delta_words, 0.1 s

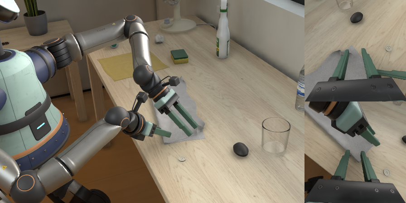R -15 708 1042, 52 62 59, 75 0 -66, 32. L 78 709 1054, 62 71 -33, -46 -1 -89, 36. Camera 745, -3 50 87, 100 7 0

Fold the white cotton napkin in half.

R right 0 L right 1 up 8 away 3
